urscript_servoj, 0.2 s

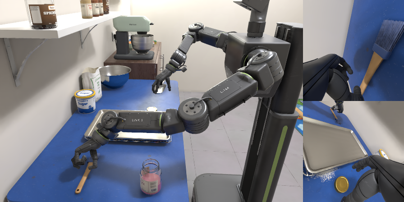R joints 106 61 -123 133 -133 46 -119, 439 -161 131, 3 0 -100, 87 49 2, 80, tips 13 -7 104, 20 84 106, 5 86 105, -8 34 55, -18 33 49. L joints 60 29 -62 47 17 -54 19, 703 387 34, 0 58 -82, -100 1 1, 18, tips 14 -18 91, 14 -61 92, 5 -37 62, -8 -34 55, -18 -33 50. Torso joints 656. Camera 414 1000 599, 7 -91 -42, -100 -7 0
servoj([1.8489, 1.0712, -2.1551, 2.3235, -2.3276, 0.8085, -2.0848]) # right
rq_move(3) # right
set_thumb([0.013, -0.007, 0.104]) # right
set_index([0.020, 0.084, 0.106]) # right
set_middle([0.005, 0.086, 0.105]) # right
set_ring([-0.008, 0.034, 0.055]) # right
set_little([-0.018, 0.033, 0.049]) # right
servoj([1.0439, 0.5131, -1.0751, 0.8218, 0.3025, -0.9492, 0.3299]) # left
rq_move(198) # left
set_thumb([0.014, -0.018, 0.091]) # left
set_index([0.014, -0.061, 0.092]) # left
set_middle([0.005, -0.037, 0.062]) # left
set_ring([-0.008, -0.034, 0.055]) # left
set_little([-0.018, -0.033, 0.050]) # left
set_torso([0.656])

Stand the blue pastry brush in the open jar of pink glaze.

rq_move(4) # right
set_thumb([0.013, -0.007, 0.105]) # right
set_index([0.020, 0.086, 0.105]) # right
servoj([1.0418, 0.5076, -1.0752, 0.8096, 0.3002, -0.9387, 0.3314]) # left
set_thumb([0.014, -0.017, 0.090]) # left
set_index([0.014, -0.060, 0.092]) # left
set_middle([0.005, -0.036, 0.062]) # left
set_ring([-0.008, -0.034, 0.056]) # left
